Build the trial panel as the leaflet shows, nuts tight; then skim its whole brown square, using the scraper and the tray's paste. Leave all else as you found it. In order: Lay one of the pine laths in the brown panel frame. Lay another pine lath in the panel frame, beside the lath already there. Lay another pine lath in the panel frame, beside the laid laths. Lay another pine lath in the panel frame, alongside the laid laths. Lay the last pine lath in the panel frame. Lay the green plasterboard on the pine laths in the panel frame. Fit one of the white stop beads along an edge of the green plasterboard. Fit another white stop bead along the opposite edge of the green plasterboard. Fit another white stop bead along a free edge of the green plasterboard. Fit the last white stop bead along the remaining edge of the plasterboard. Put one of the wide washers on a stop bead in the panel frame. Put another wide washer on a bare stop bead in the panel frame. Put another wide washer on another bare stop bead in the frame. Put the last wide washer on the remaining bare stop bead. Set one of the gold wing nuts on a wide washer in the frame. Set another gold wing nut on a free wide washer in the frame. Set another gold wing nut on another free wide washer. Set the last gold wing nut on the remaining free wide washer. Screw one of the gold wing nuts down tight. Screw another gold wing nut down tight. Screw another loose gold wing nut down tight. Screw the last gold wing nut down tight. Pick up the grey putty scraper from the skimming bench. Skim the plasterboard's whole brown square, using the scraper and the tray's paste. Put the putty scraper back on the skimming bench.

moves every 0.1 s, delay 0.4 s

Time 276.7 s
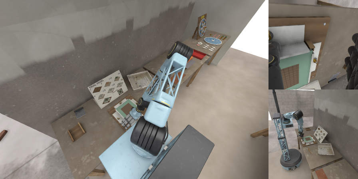C550 R487743359455587479441454434152t500414679i530591678m500590678r470591678e566580394 E457550

R510500485e509501495
R504500482t500497499
R499501481t500501500
R493500483t500503501
R487500486t500505502
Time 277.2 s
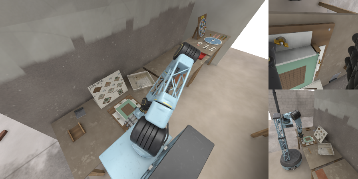C550 R494744357455587479442454433152t500405675i530591678m500590678r470591678e573580390 E457550

R484500491t500506503
R482500497t500507503
R483500504t500508503
R484500509t500507503
R489500514t500505503
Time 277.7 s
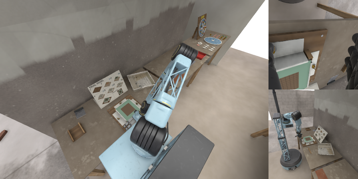C550 R490744349455587479441454434152t500402673i530591678m500590678r470591678e569582394 E457550

R493500516
R497500512t500501501
Rt500499499
Rt500497498
Rt500496498
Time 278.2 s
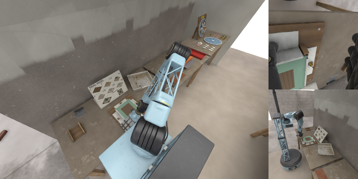C550 R484744353456587479441454434152t500411678i530591678m500590678r470591678e563582397 E457550

R501500502t500494498
R504500507t500494498
R507500513t500494497
R511500513t500495497
R515500511t500494497
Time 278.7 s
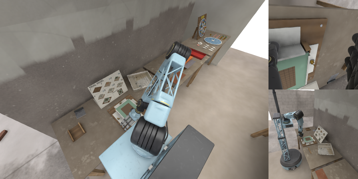C550 R484744354455587479441454434152t500412678i530591678m500590678r470591678e563582396 E457550

R518500504
R518500497t500494498
R515501491
R510501487t500499499
R503501483t500502501
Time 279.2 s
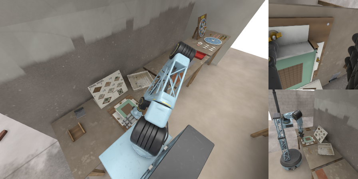C550 R489744359455587479441454434152t500408676i530591678m500590678r470591678e568581393 E457550

R498500481t500504502
R492500483t500506503
R488500486t500507503
R488500492t500504502
R490500495
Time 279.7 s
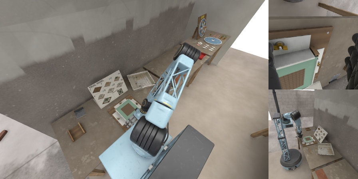C550 R494744353455587479441454434152t500401673i530591678m500590678r470591678e572581391 E457550

R494500498
R497500499
hold
hold
R498499499
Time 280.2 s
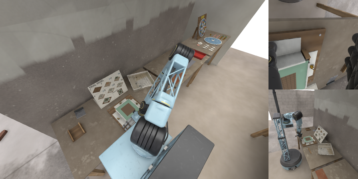C550 R489744349455587479441454434152t500407676i530591678m500590678r470591678e567583394 E457550

R496499499
R494500501
R493500504
R492500508
R492500512
R495500516
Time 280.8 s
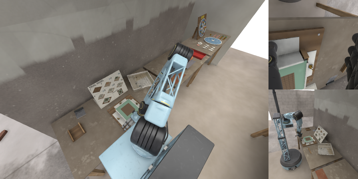C550 R488744348455587479441454434152t500408676i530591678m500590678r470591678e565583396 E457550

R500500519t500499499
R507500518
R511500516t500495498
R513501513t500491496
R513501509t500487494
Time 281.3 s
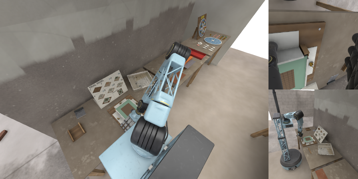C550 R485744354455587479441453434152t500410677i530591678m500590678r470591678e564582396 E457550

R510501506t500482492
Rt500477490
R506501504t500473489
Rt500470487
Rt500468485
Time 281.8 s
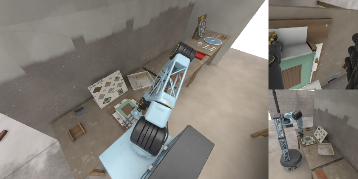C550 R488744358455586478442453434145t500422681i530591678m500590678r470591678e569581393 E457550

Rt500467484
R508502506t500466482
R511502507t500465481
R512502507t500464480
R512502507t500462478
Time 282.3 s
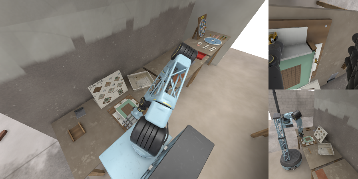C550 R488744358454586478443452433147t500420681i530591678m500590678r470591678e571582393 E457550

R511502507t500460477
Rt500459475
Rt500458475
R505502507t500458475
R497503506t500458475
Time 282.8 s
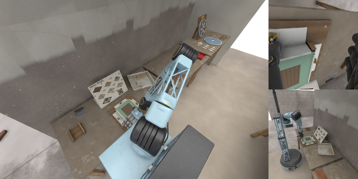C550 R489743358453585477445451432149t500418680i530591678m500590678r470591678e573582392 E457550

R493502505t500460475
R495499504
R497491501t500487489
R497483500t500497497
R493475498500500499500t500504504
